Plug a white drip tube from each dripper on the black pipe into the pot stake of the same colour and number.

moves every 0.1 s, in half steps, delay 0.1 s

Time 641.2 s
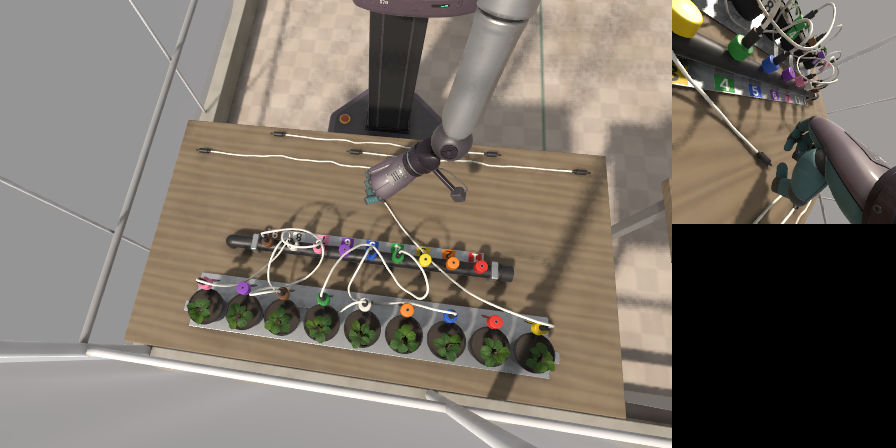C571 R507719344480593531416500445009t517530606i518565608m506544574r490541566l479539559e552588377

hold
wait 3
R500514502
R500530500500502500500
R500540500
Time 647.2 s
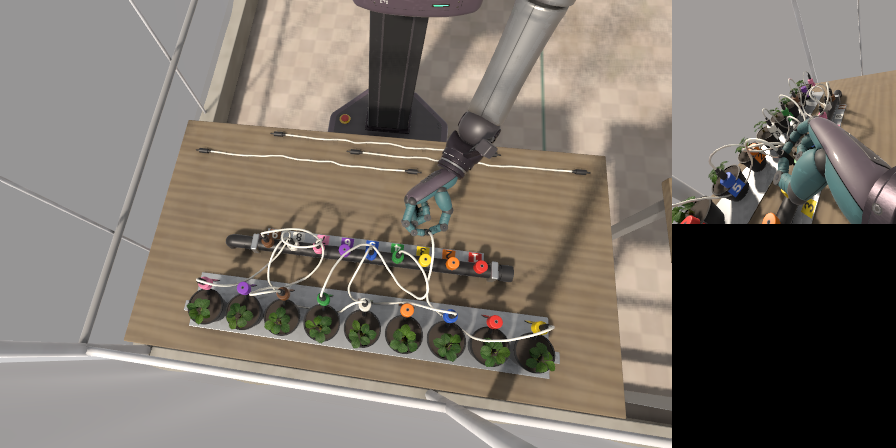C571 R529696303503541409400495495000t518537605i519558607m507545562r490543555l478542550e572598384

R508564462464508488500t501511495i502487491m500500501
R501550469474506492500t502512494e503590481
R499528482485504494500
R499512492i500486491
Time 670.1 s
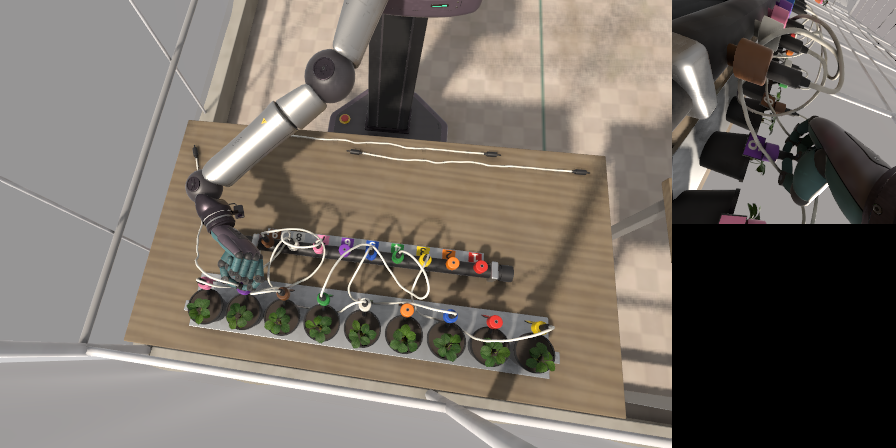C571 R431699281483526405595478478000t514537605i518558608m507544567r490542559l478540554e482659379

R500500500t505491503i499507500m500499508r500498507l501499507
Rt504490503i499507500m500498504r500499505
Rt501495500m499501503r500500502l501499503
Rt500499499i500501500r500500502
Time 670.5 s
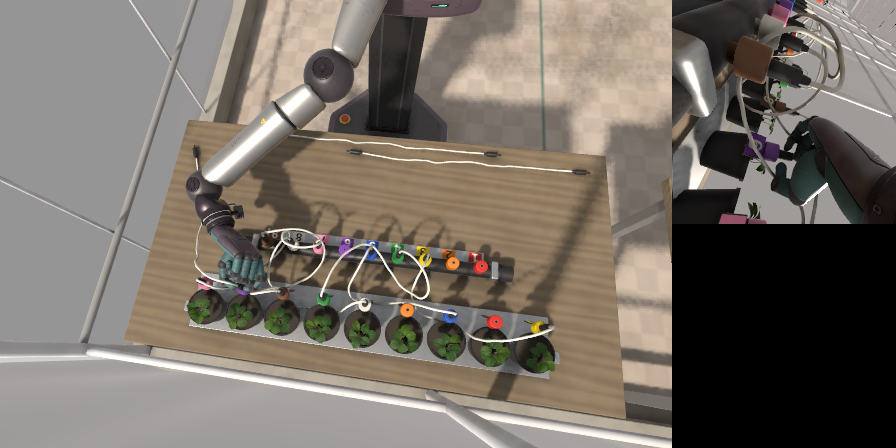C571 R431699280483526405595478477011t518528607i517565607m507542573r490540565l479539559e482659380

Ri500499500r500500501
hold
Rt499501500
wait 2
R505498503
hold
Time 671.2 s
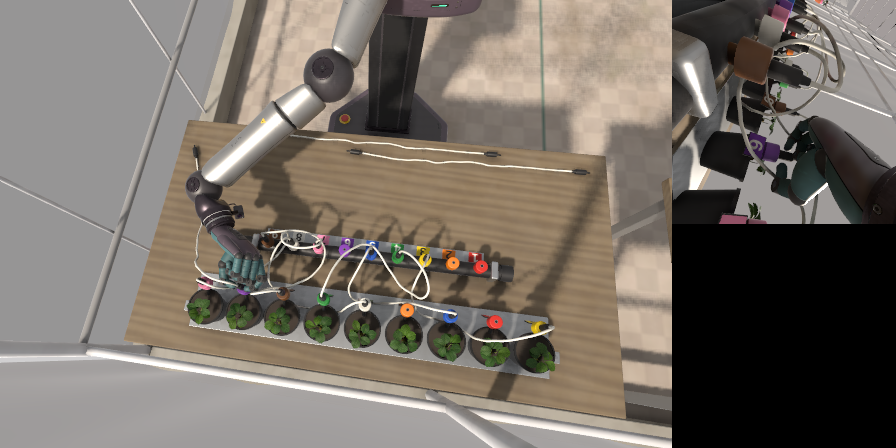C571 R431699280484526405595478478010t517529606i518565608m506544574r490540566l479539559e482659379

hold
hold
hold
R503492520
R506484538500502498500
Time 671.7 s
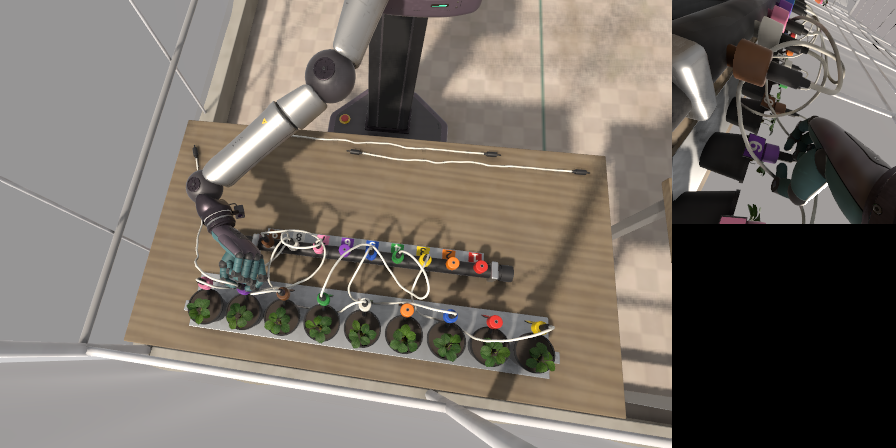C571 R432699281484526405595478478010t517529606i518565608m506544574r490540566l479539559e483659379

R511472555501514494500
R514460561504526487500
R515450569505540479500e637498456
R517444582504550475500e644488461
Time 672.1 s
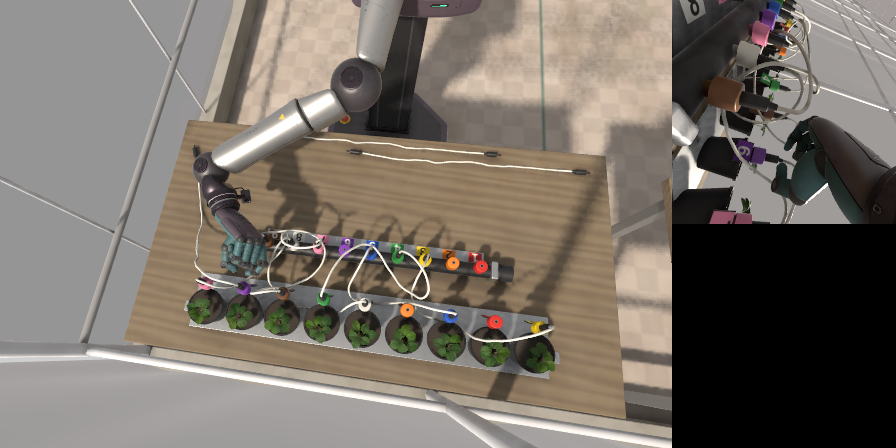C571 R433694291473529408590473465010t517529606i518565608m506544574r490540566l479539559e501659372

R517442596506558471500
R518442604505562469500
R517444607507562467500
R515446609507564467500
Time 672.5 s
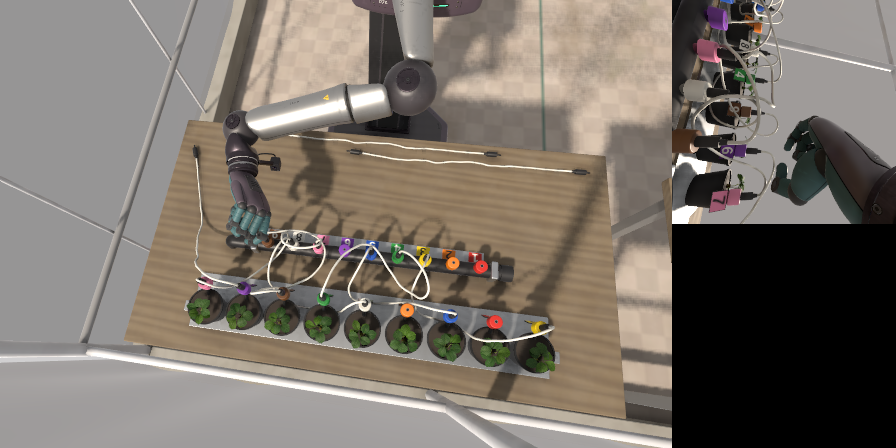C571 R435683311447541425563459433010t517529606i518565608m506544574r490540566l479539559e525653367

R509452608507564467500e608428493
R500462605507564467500e591426498
R483484598507564467500e567430500
R461506589507564468500e538436498
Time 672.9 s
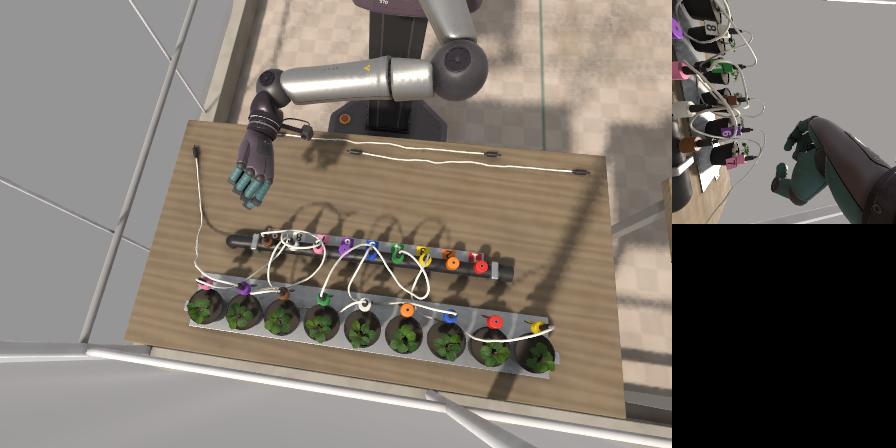C571 R434678329433555450525454415010t517529606i518565608m506544574r490540566l479539559e541640366

R442528582507564468500e509442494
R427544576507564468500e484446490
R420550573507564467500e468450489
R418554570507564467500
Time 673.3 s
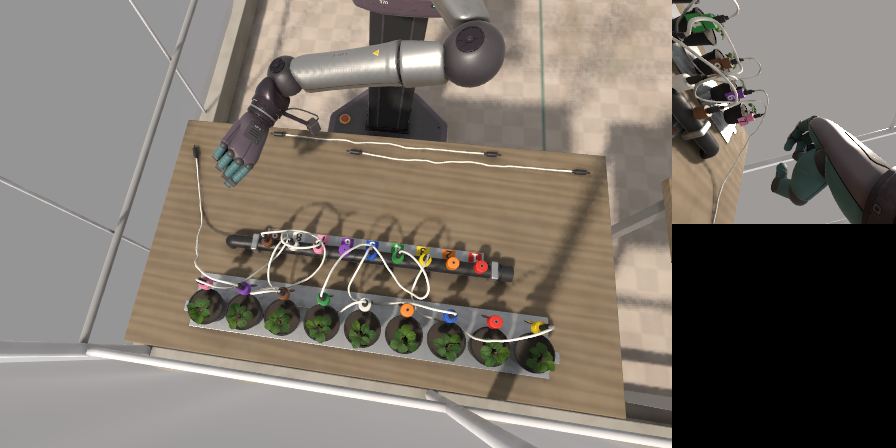C571 R423685341431568475488456411010t517529606i518565608m506544574r490540566l479539559e540631364

R418554570507562468500
R418554570507562468500
R416554570507562468500
R418554570507564468500
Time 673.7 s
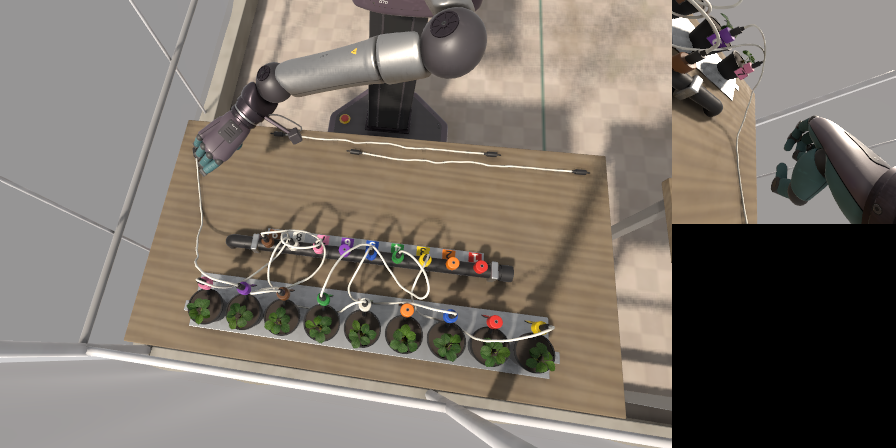C571 R409696354442581503448466422010t517529606i518565608m506544574r490540566l479539559e528621363

R416554570507564468500
R418554570507564468500
R418552570507562468500
R422552569507562468500
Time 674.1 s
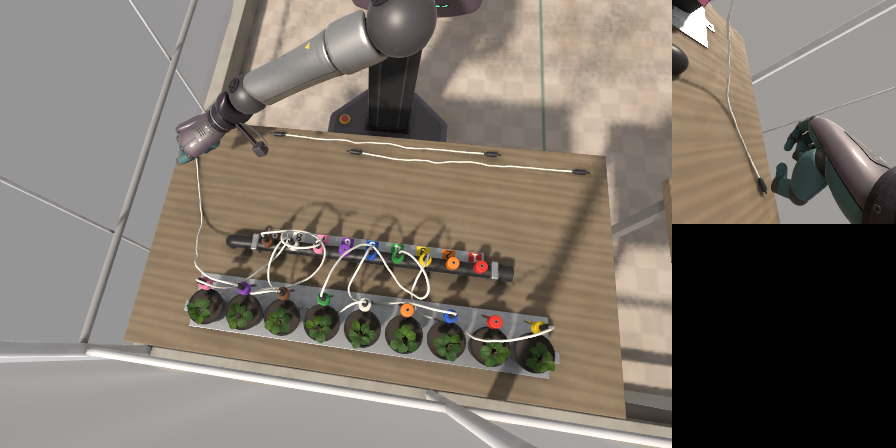C571 R396706367464590525418482446010t517529606i518565608m506544574r490540566l479539559e505609366

R429548566507556470500
R442546558506546477500
R461540549503532483500
R480538538502522489500
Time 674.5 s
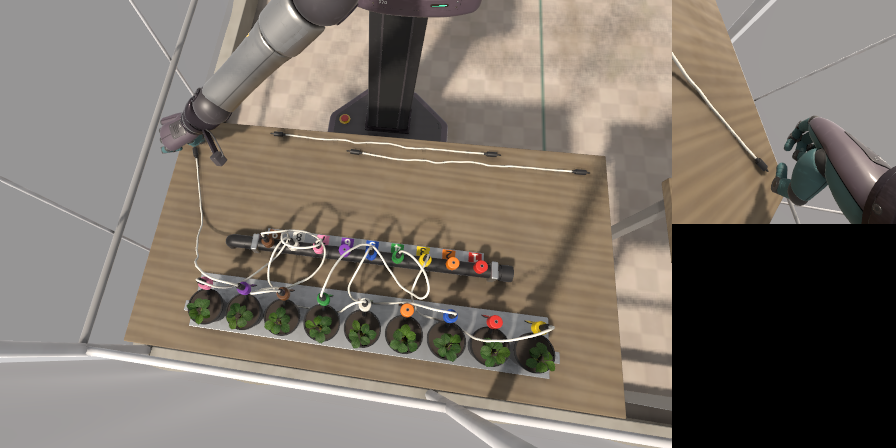C571 R385716378488593536403498474010t517529606i518565608m506544574r490540566l479539559e482605375

R492528526501512494500
R498516514
R501504506500502498500
hold
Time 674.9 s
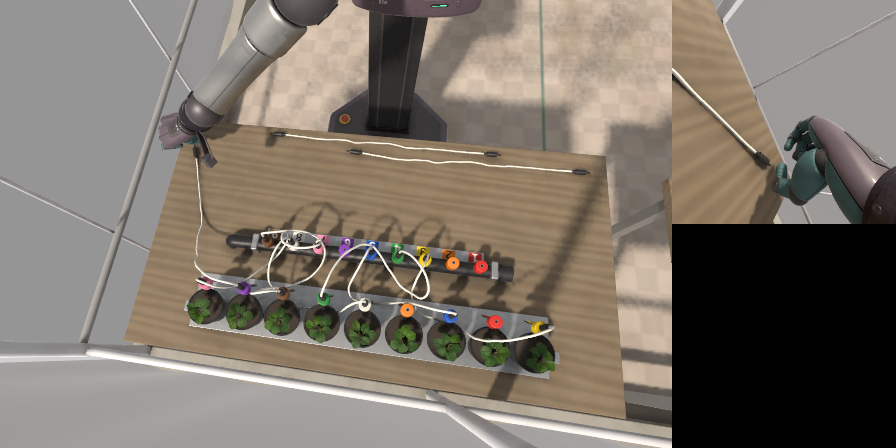C571 R385719381492593537402500478010t517529606i518565608m506544574r490540566l479539559e478607376

hold
hold
R500498502
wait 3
R502500502
R504514499500498500500
R506528499500496502500
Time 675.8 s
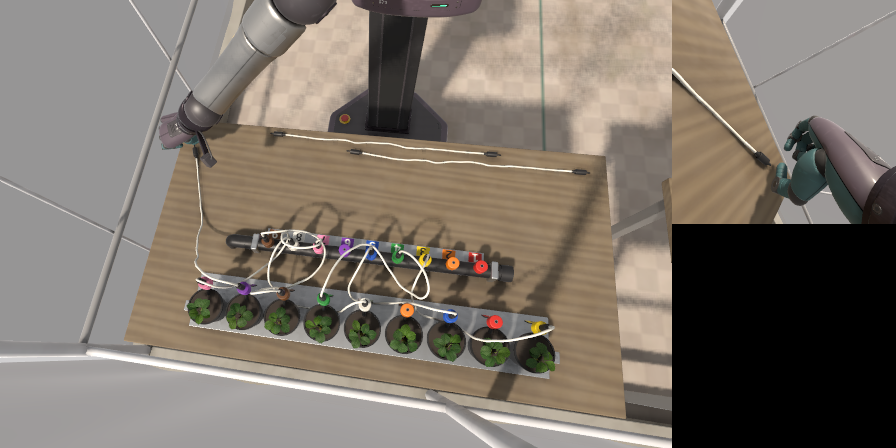C571 R385719381492593536402500478010t517529606i518565608m506544574r490540566l479539559e478607377

R506538497
R506540497500496502500
R504534497
R502530502
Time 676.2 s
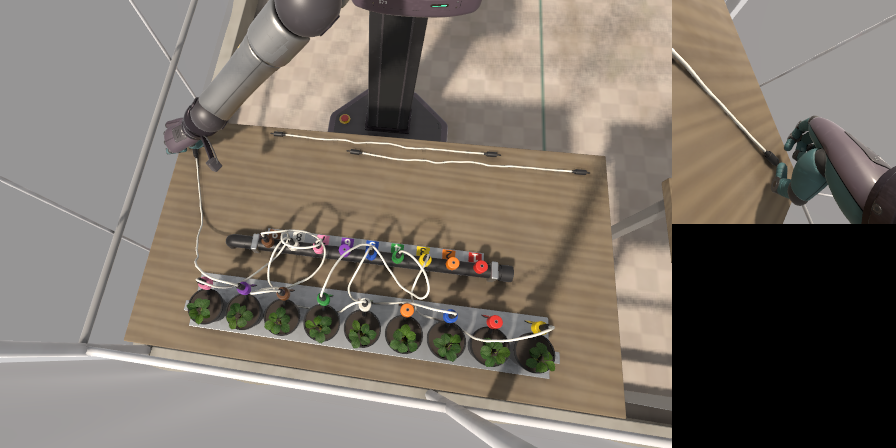C571 R385725380490593537403500476010t517529606i518565608m506544574r490540566l479539559e478614375

R502524502
R500520502
R502514502
hold
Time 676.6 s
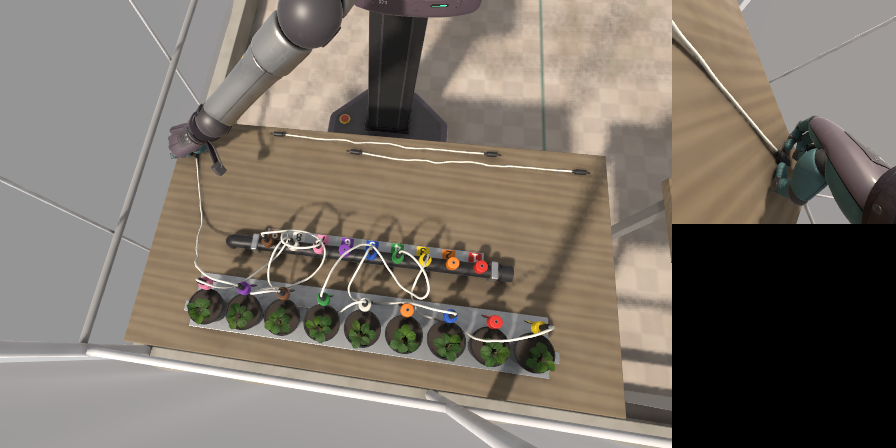C571 R385730380490593537403499475010t517529606i518565608m506544574r490540566l479539559e478618374

hold
hold
Rt500504500i500496501
hold
Ri501495500
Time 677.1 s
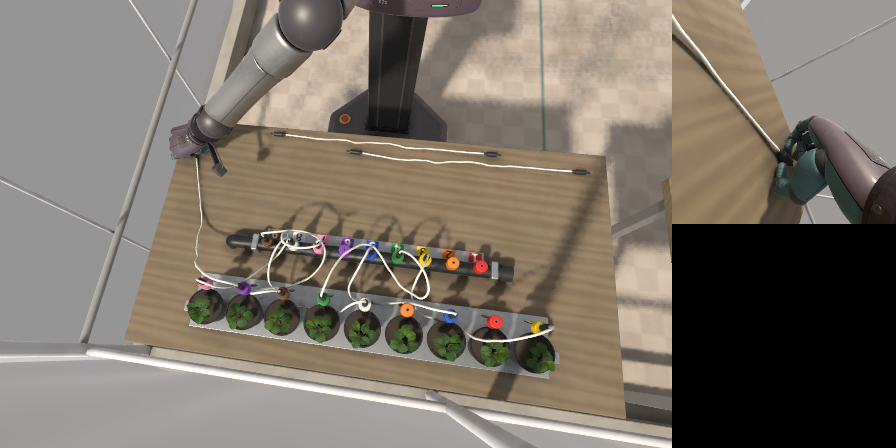C571 R385730380490593536403499475007t517531606i518564608m506544574r490540566l479539559e478618374

Rt501502500i501495500
Ri500495500
Rt500498500i500496501
Rt501503498i501496498
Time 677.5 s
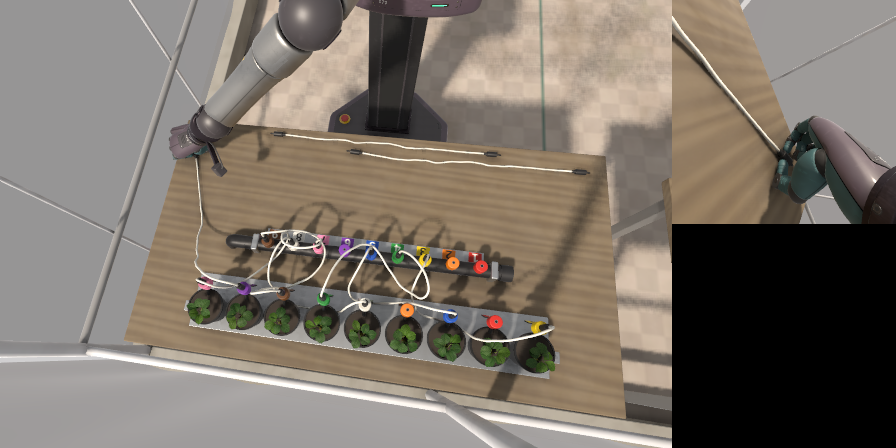C571 R385730380490593536403499475003t517534606i518559607m506544574r490540566l479539559e478618374

Rt502516491i503485491m500500498r500501498l500500498
Rt504527482i506478482m500500497r500500497
Rt504528480i506475480r500500497l501500497
Rt504528480i506474479m500500497r500500497
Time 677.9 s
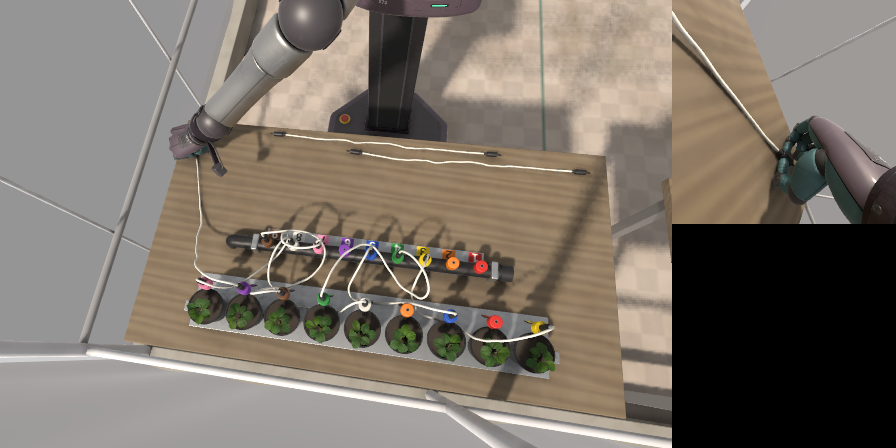C571 R385730380490593536403499475000t518537604i519558606m506544572r490540564l479539558e478618374

Rt504526482m500500497r500500497l501501497
Rm500500497r500500497
Rm500500497r500500497l500500498
Rm500500497r500501497l500500498
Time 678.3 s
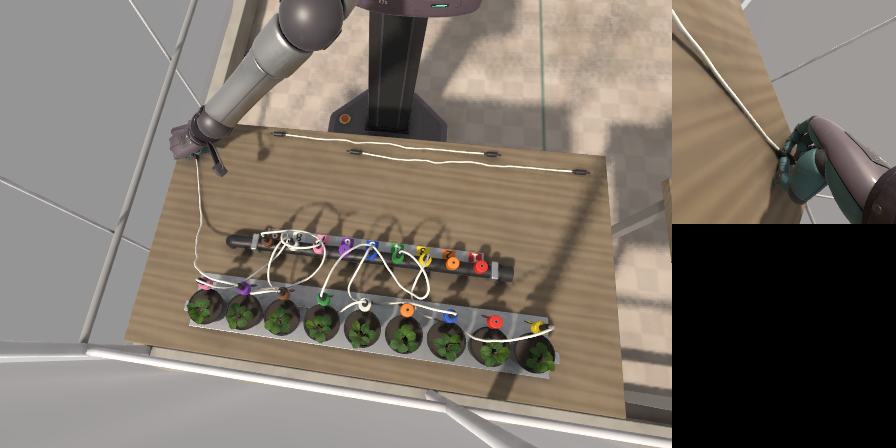C571 R386730380490593536403499475000t518538604i519558607m506544568r490540560l479540555e478618374

hold
Ri507473478m500500497r500501498l500501498
hold
R500494502
R500482502m500501499r499501499l500501499
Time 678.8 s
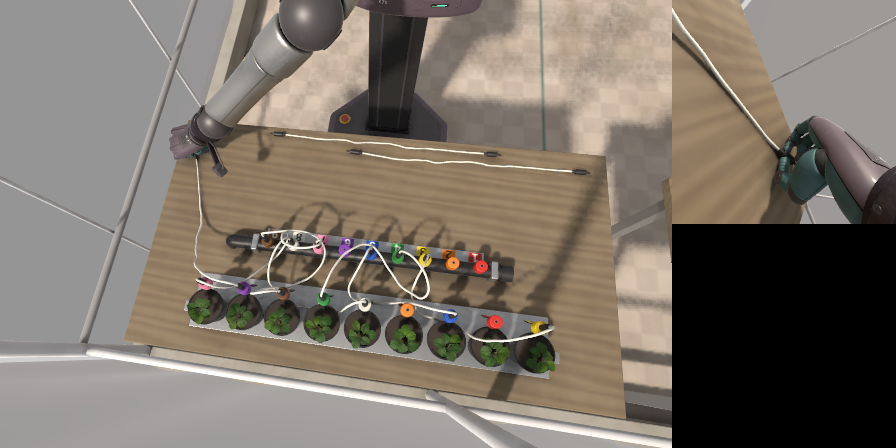C571 R386730380490593536403499475000t518538604i518558607m506544564r490541557l479541552e478618374

R502470500t504524484i506474480
R508464497t503520487i505476483m500501498r500501498l500501499
R519462489496500499500t503516490i505479486m500501497r500501498l500501498
R527456480488502498500t502513493i503483489r500501498
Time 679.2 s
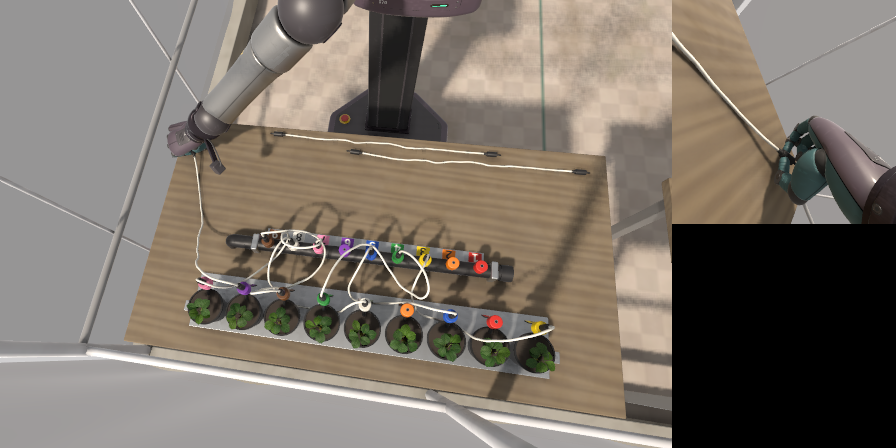C571 R386725379490593536403499475000t518537605i519558607m506545562r490542555l478542550e480613374

R540448469475502496500t502510495i503486491m500501499r500501499
R554436457467504495500t501511495m500500501
R569426447461504494500
R577418439459504494500
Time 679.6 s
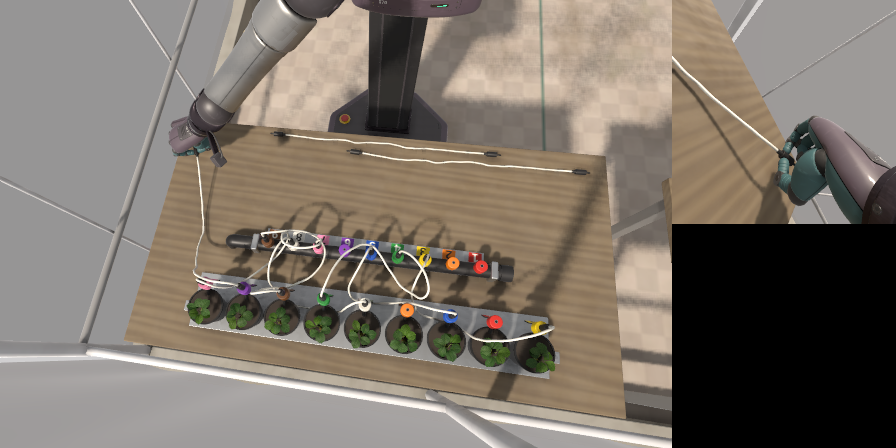C571 R395715371493598520403498478000t517536605i518558607m506546561r490543554l478542549e483599376

R581414437457504495500m500500501r499500501l500500501
R583414434457504495500t502515492i504483489
R581414435456504493500t502514493i503485490
R583416434456504493500t502517491i504482487
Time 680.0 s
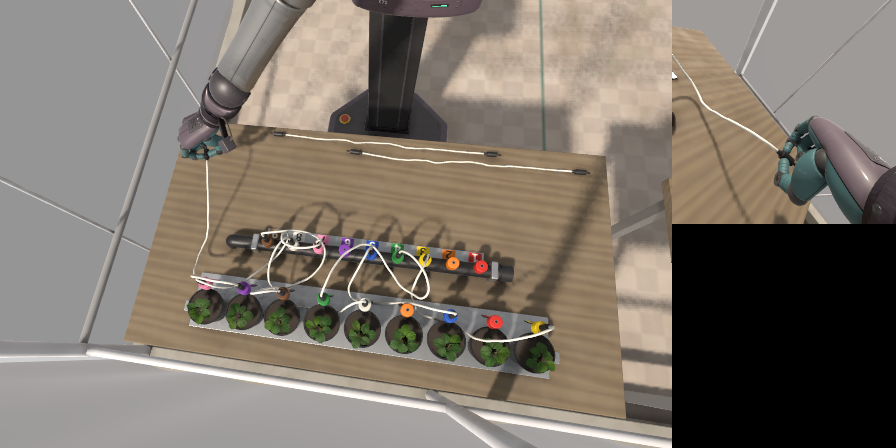C571 R411699357497600491402495481000t517536605i519557607m506546562r489543555l478542550e491581381

R581416435454506493500t502513494i503485490r500501500
R583420434454506493500e548434535
R586424432450504494500t502512495i502486491
R591430433448504492500
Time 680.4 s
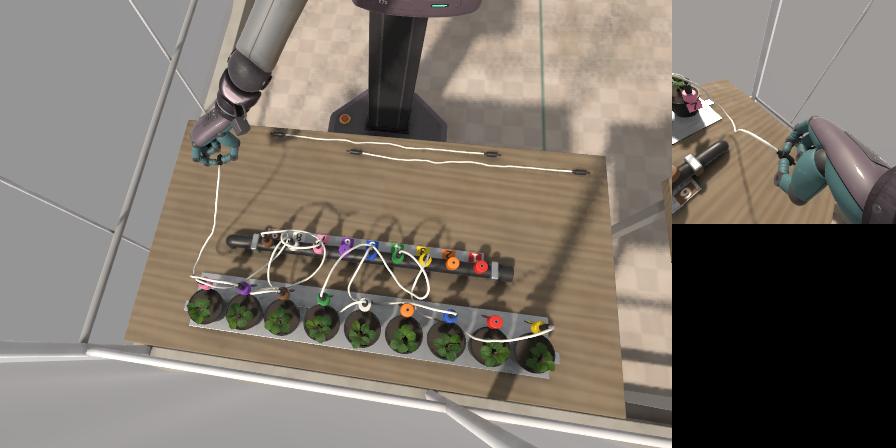C571 R423686346499594467401494486000t517536605i520557607m506546562r490543556l478542550e499569388

R597442432446504492500
R603458431450506494500
R606484431452506493500
R611512434454504493500i501486490
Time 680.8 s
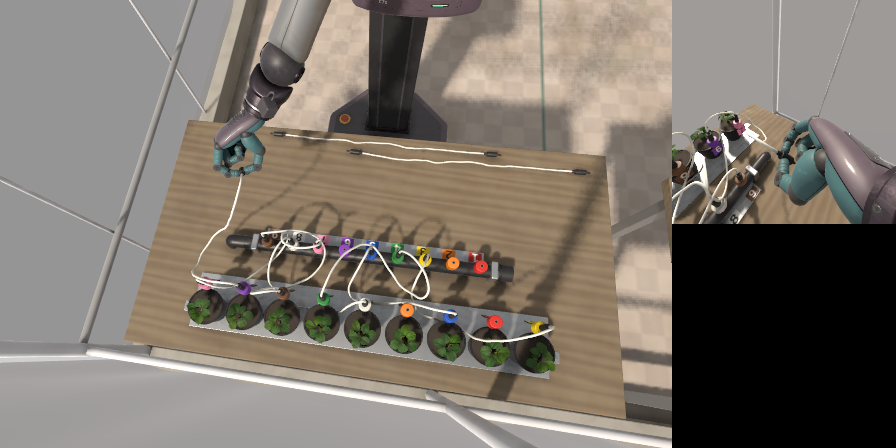C571 R441678333501580440401495490000t517536605i521557607m506546562r490544556l478542550e508564389

R612536440454504493500e544552443
R611552444455504495500e544572430
R611560446455504495500e545588426
R609564446455506495500
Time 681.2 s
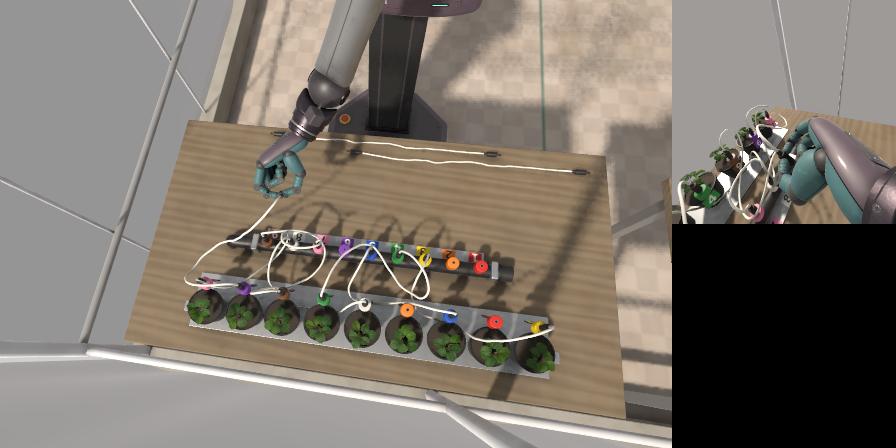C571 R460685321502561421400496494001t517536605i519557607m506546562r490544556l478542550e515575379

R609564446452506493500
R609564446452506493500
R599566448457504495500
R581566449463504496500
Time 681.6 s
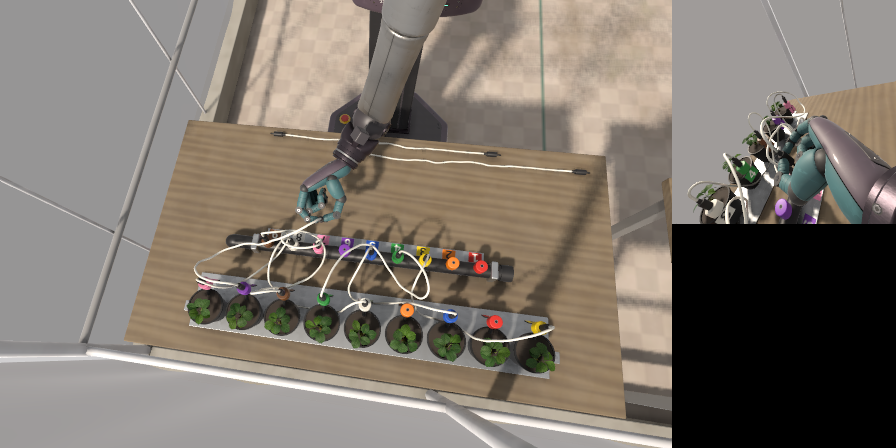C571 R479695311501538407400499498001t517536605i519557607m506546562r490544556l478542550e522593368

R555560453471502496500
R528548461479502497500
R510532474488500498500
R500516488
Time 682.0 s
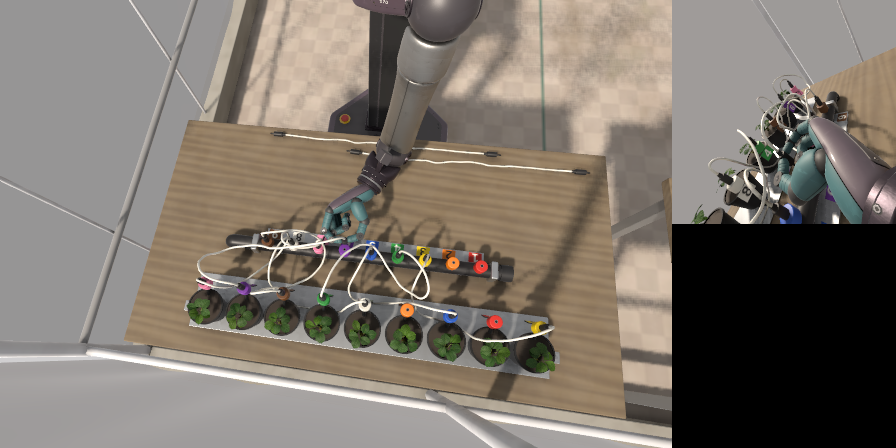C571 R486704303500523403400500500001t517536605i519557607m506546562r490544556l478542550e525608364

R497506496
hold
hold
hold
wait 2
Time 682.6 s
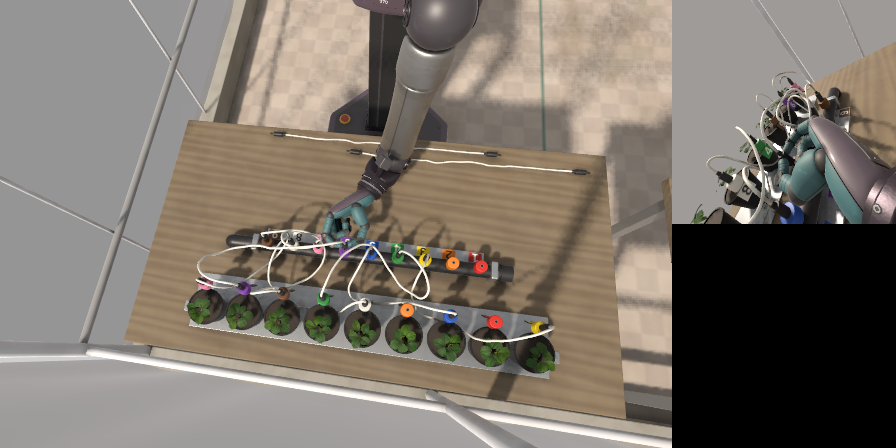C571 R486705303501523403400501499001t517536605i519557607m506546562r490544556l478542550e525609364

hold
hold
R496498503
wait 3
R496504501496500503500
R494510501495500505500
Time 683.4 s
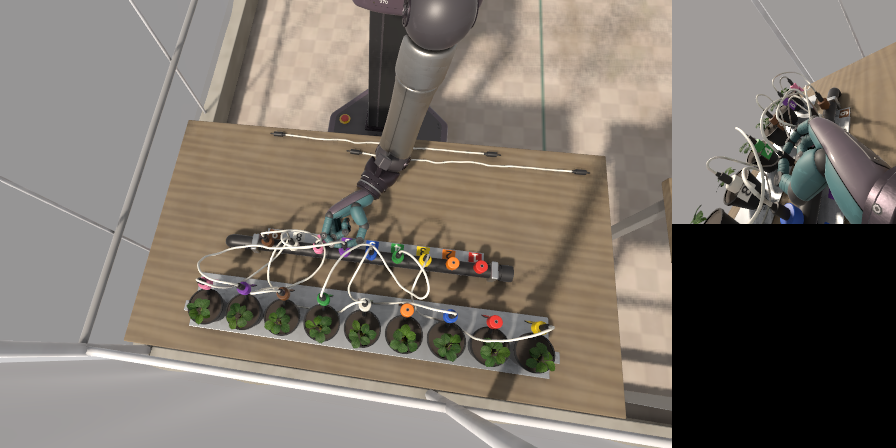C571 R486705303501523403400501499001t517536605i519557607m506546562r490544556l478542550e524610364

R494516501495500505500
R496514503
R498510500
R498510502498500500500
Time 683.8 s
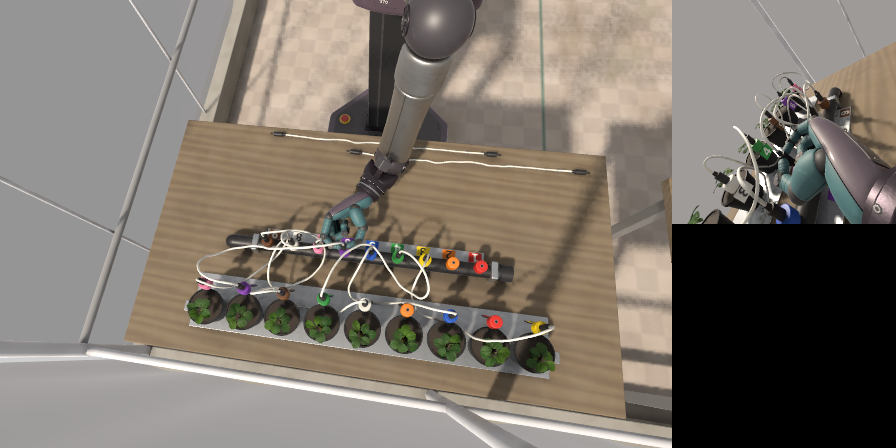C571 R485707302500521402400498499001t517536605i519557607m506546562r490544556l478542550e524614363

R498510502
R498510502
R499508504
R499510506t502514494i503485489
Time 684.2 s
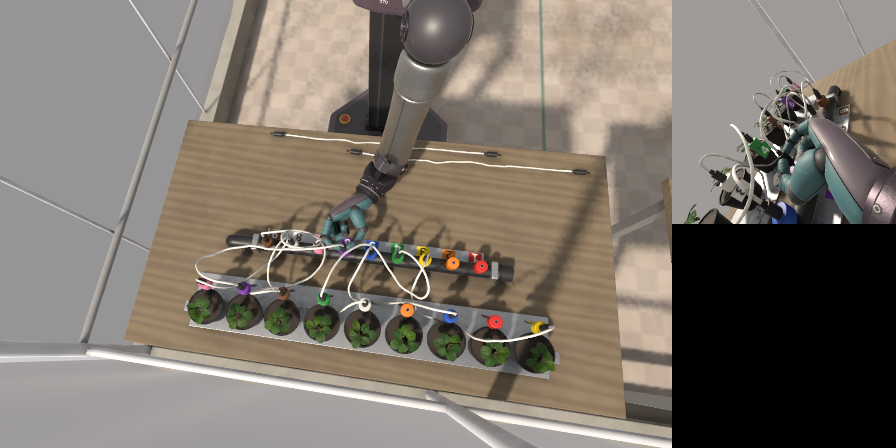C571 R485709302500520402400498499001t518536606i519557607m506546562r490544556l478542550e524616363

Rt502517491i504482486
R501508504t503520489i505480484
Rt502522486i505478481
Rt503525484i506476478
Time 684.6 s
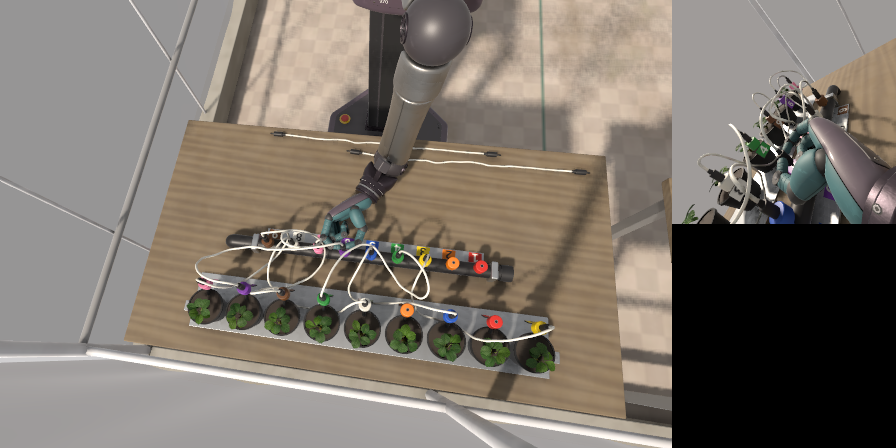C571 R485709303500520402400498500000t519536605i519557607m506546562r490544556l478542550e524617363

Rt503527482i507474476
hold
hold
hold
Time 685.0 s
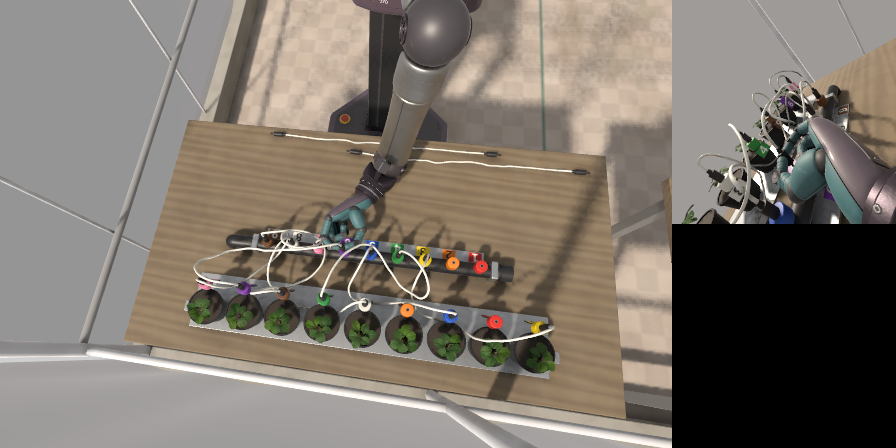C571 R485709303500520402400498499000t520537605i518558607m506546562r490544556l478542550e524617363

R505506505502500510500
R507508505501500520500e528528500
R507514505501500522500e530538499
R507520505501502518500e520538499
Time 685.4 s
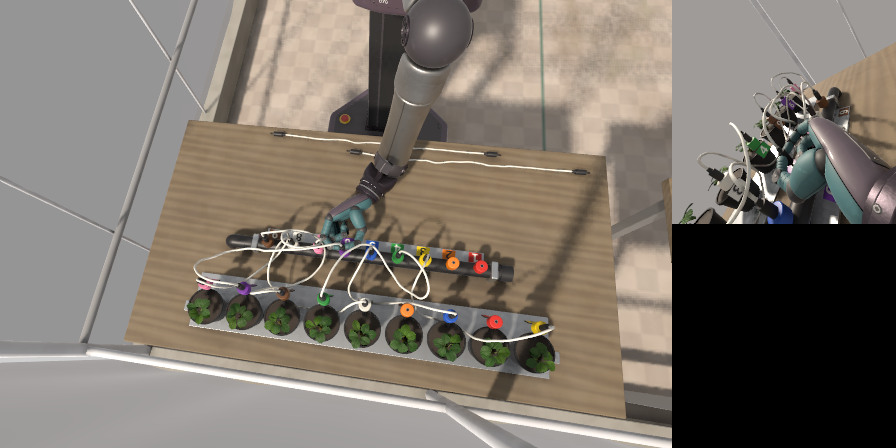C571 R485709303499520402400491499000t521538605i518559607m506546562r490544556l478542550e527620363

R507522505500514514500t501524483i507472475
R507526505502526510500
R509528505503538508500
R509528503503544504500t500525479i506472478
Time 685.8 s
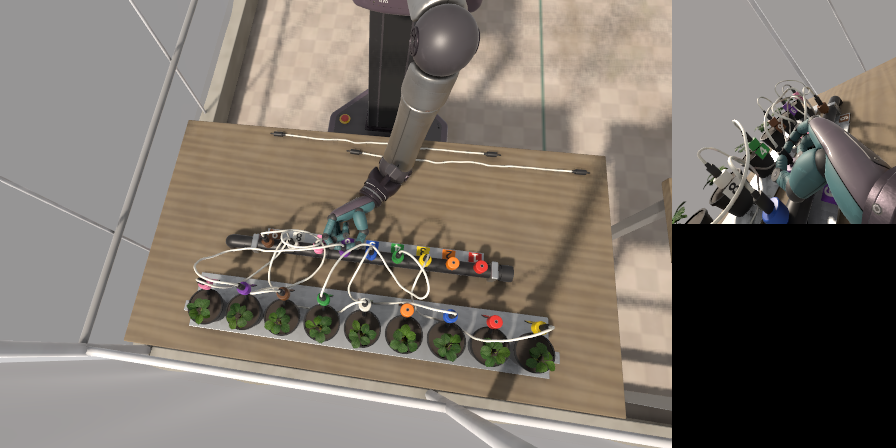C571 R485711303488519403402482509000t522539605i519559607m506546562r490544556l478542550e529624363

R509526503502546502500
R507526503502546498500
R504518501502532498500
hold
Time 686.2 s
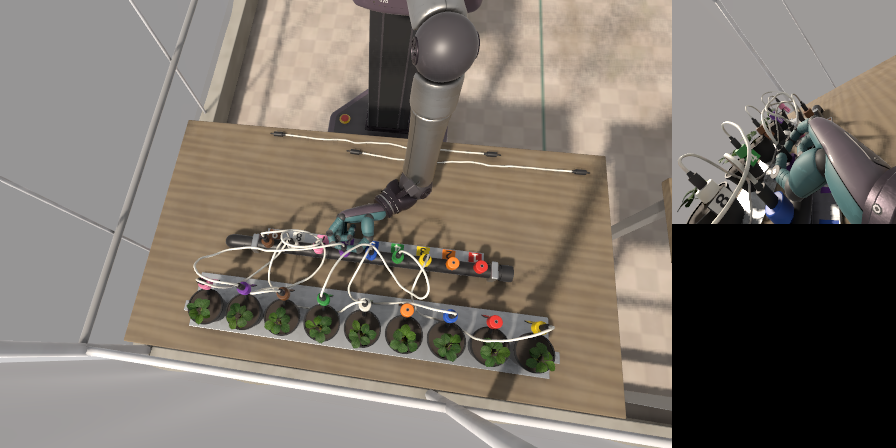C571 R485712303461519410409480536000t524541604i519561607m506546562r490544556l478542550e529627363

hold
hold
R501510504
R498504502
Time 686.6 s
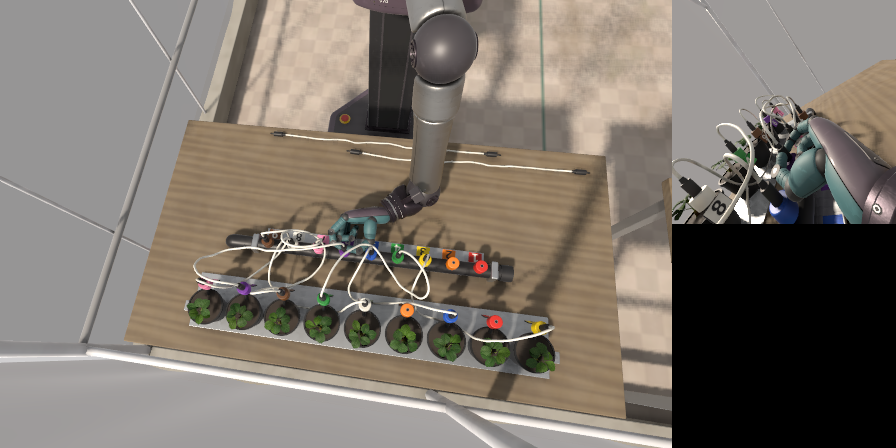C571 R485712303459519411409480537000t524541604i519561607m506546562r490544556l478542550e529627363

R498496502
R496492503
R496492501
hold
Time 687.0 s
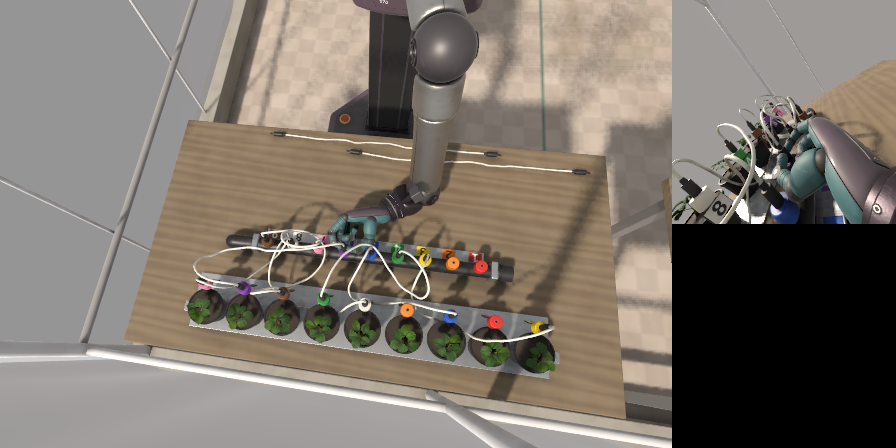C571 R485712303459521411409480537000t522541604i518561607m506546562r490544556l478542550e529626363

Rt500521483i506473481
Rt501523480i507471478
hold
Rt500519486i505476485
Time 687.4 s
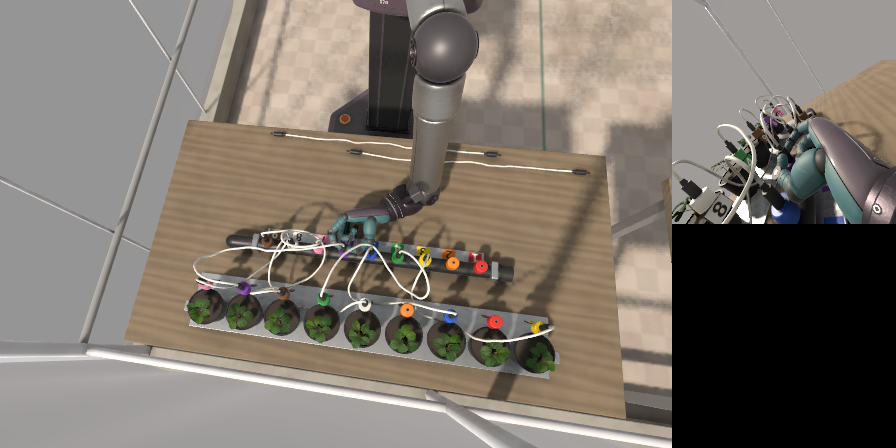C571 R485712303459520411409481537000t522540604i518560607m506546562r490544556l478542550e529626363

Rt500507496i502491496
R496498503t500499500i500501500
Rt500497500i500503500
Rt500496500i499505499
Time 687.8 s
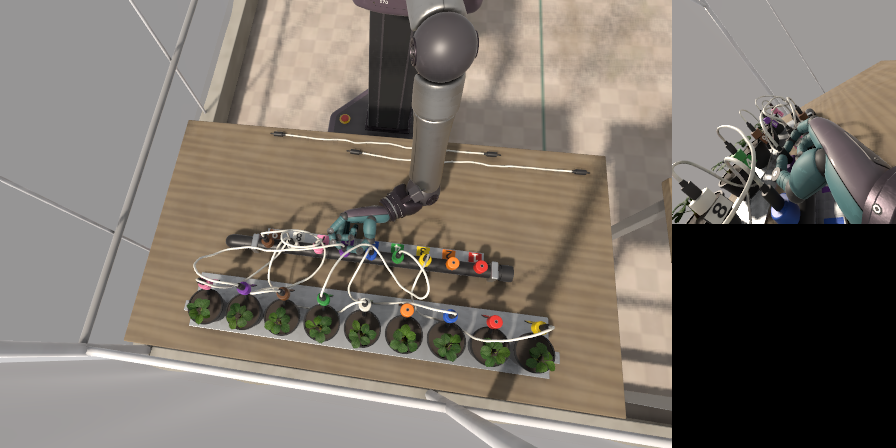C571 R485712303459520411409481537001t522538604i518562608m506546562r490544556l478542550e529626363

Rt498491501i499505499m500499505r500498504l500500503
R498500500t496491502i499503500m500499506r500499504l500499503
Rt497494502i500499501m500500506r500499505l501498504
Rt497498501m500500506l501497505
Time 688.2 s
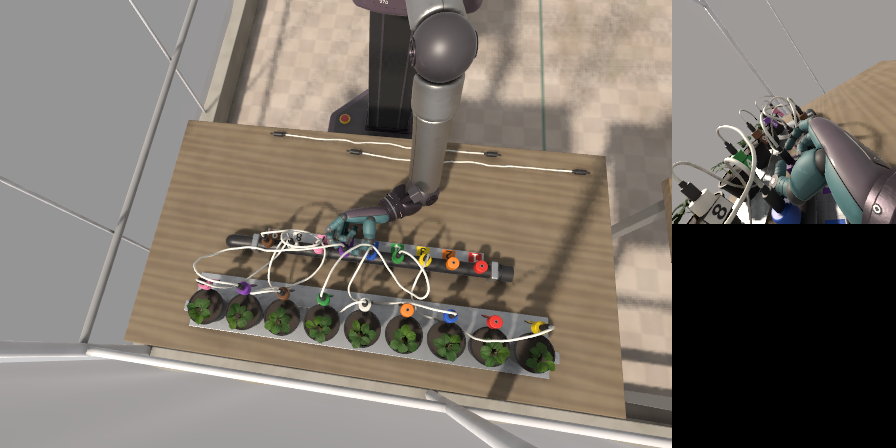C571 R484711303459520411409481538010t519530606i517566607m506545568r490542560l478541554e528625363

Rm500499505r501497504l501498505
R503500506t497499501m500500502r500498504l500500503
R509496519m500500502l501500502
R516488538m500500502r500500502
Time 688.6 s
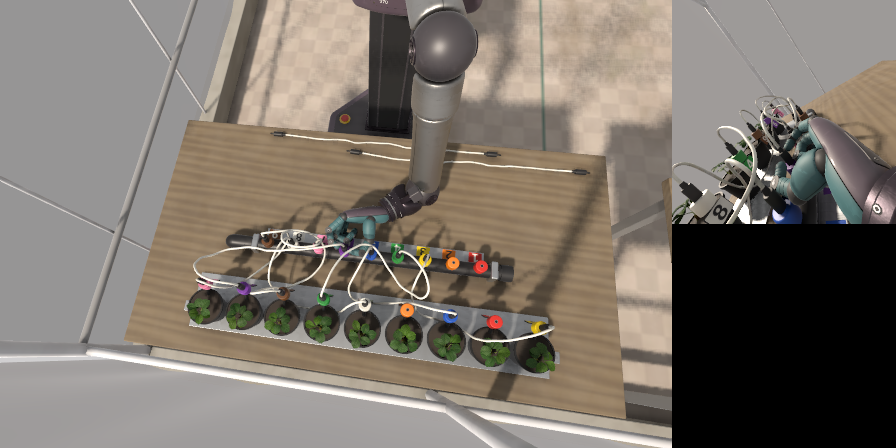C571 R485711303459520411409481537009t518530607i518565608m506544572r490540564l478540558e529625363

R529470556507490503500t498498500r500500502
R539456569515478506500l500500501
R564456569524466508500t501500500
R587470565528460510500t501501500
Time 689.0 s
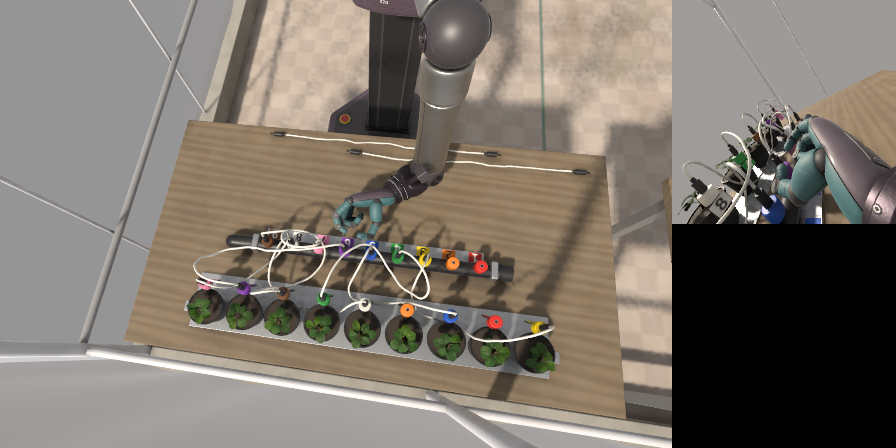C571 R492705313468526409406476526011t516528607i518565608m506544574r490540566l478539560e533615364

R608488554528458510500
R617500546528458510500
R620506542526460510500e570480521
R620508540526460510500e573480525
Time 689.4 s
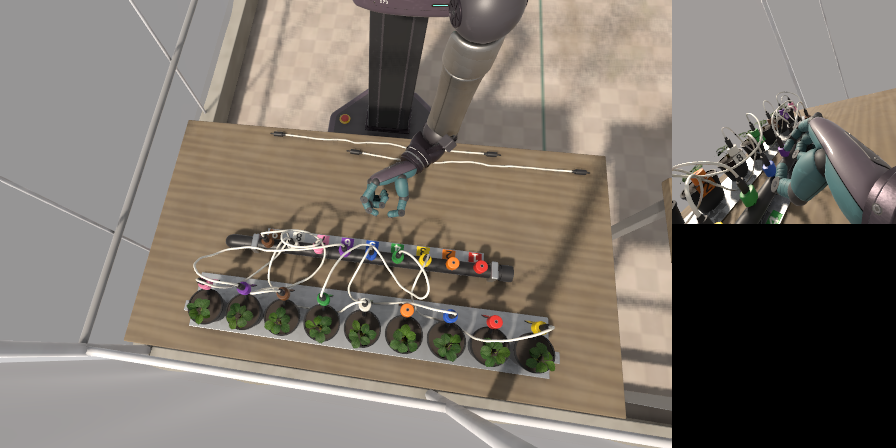C571 R512705322489541409405468497010t517529607i518565608m506544574r490540566l478539560e544609367

R620508540526460508500e567478526
R620508540528460508500
R620508540528460508500
R619508538528460510500
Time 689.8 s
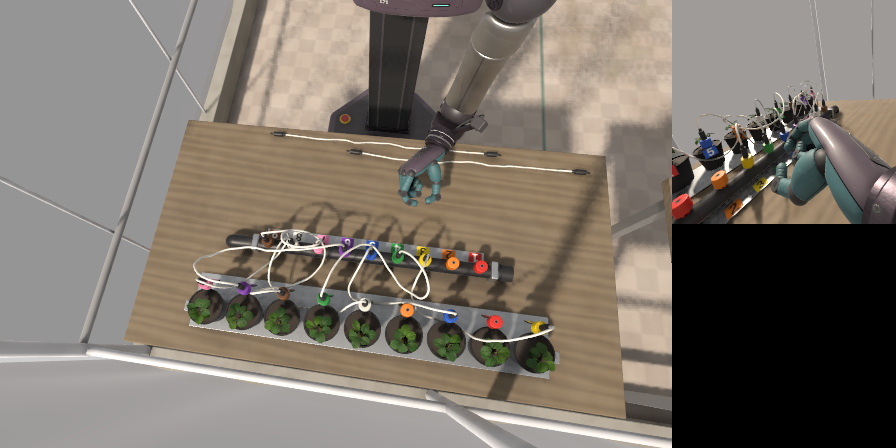C571 R534707329507555417411466470010t517529607i518565608m506544574r490540566l478539560e555604372

R620508540528460510500
R621506538526460510500
R622506540526460508500
R622506540528460508500
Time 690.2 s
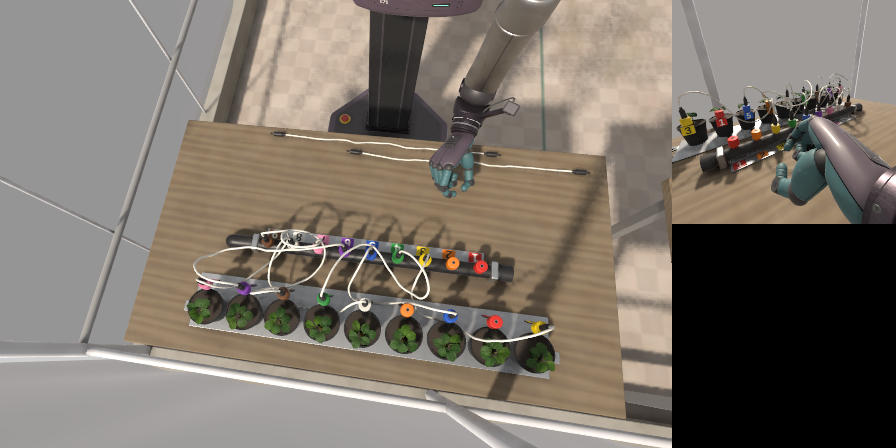C571 R556709336522568430423468445010t517529607i518565608m506544574r490540566l478539560e563599377

R620506540528460508500
R621506538528460508500
R621508538528458510500
R623508537528458510500
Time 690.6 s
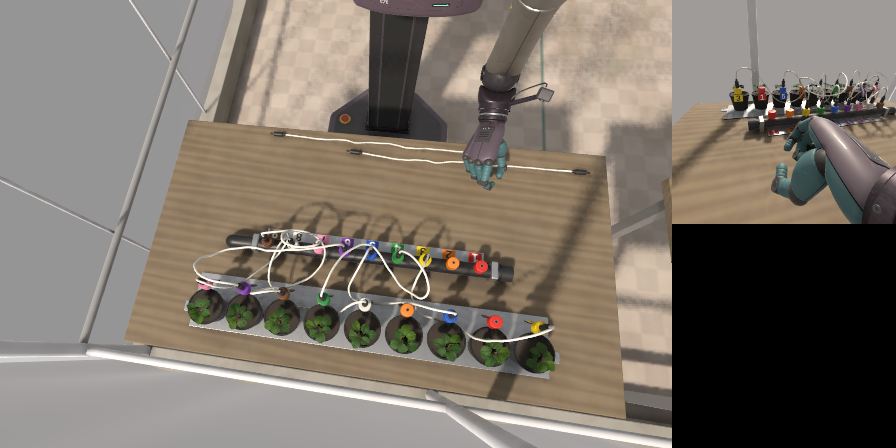C571 R578711343533580449441475423010t517529607i518565608m506544574r490540566l478539560e567592383

R621506538528458508500
R622506540528460508500
R622506540528460508500
R621508538528460510500
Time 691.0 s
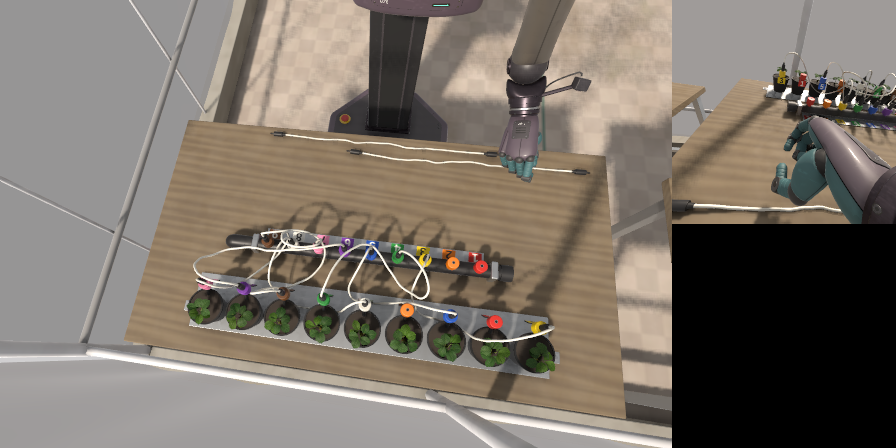C571 R599713351538588472463487408010t517529607i518565608m506544574r490540566l478539560e570587387

R610514531526464508500e522492523
R593520524521470507500
R567526514515478504500
R543528505509486503500
